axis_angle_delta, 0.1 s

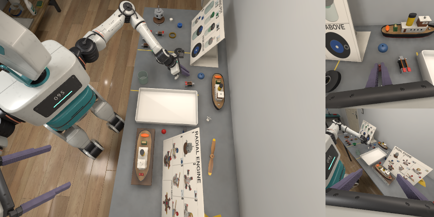R 409 -167 433, 19 73 -65, 97 -24 2, 128. L 412 630 18, 45 46 -77, 71 -70 0, 11. Base. Camera 696 -9 1004, -24 32 -92, 79 61 1

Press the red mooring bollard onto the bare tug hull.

left position: 0.0 0.0 0.9; rotation: 0.24 -0.33 -0.91 0.1; gripper: 0.0
base: 0.0 0.0 0.0
